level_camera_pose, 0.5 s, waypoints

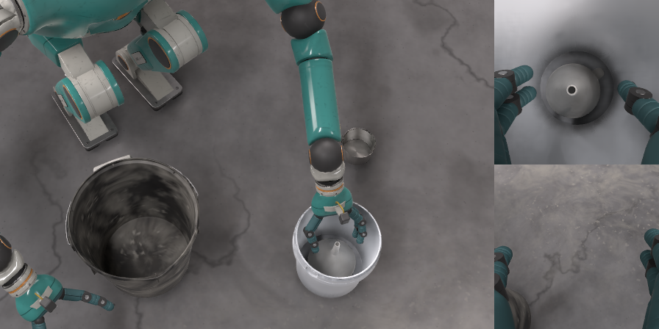R -303 1495 349, 61 64 -46, -60 -1 -80, 126, tips 0 -75 146, 12 74 147, -12 74 147. L 213 1674 604, 16 85 -49, -96 1 -29, 84, tips 0 51 146, 12 -50 147, -12 -49 147. Camera 1829, 1 90 43, 100 -1 0
R424874337561564454440499420126t500500500i500500500m500500500 L553918401516585451404501471084t500500500i500500500m500500500

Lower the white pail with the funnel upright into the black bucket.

L553915400519580443405500468123t500520500i500481499m500481499
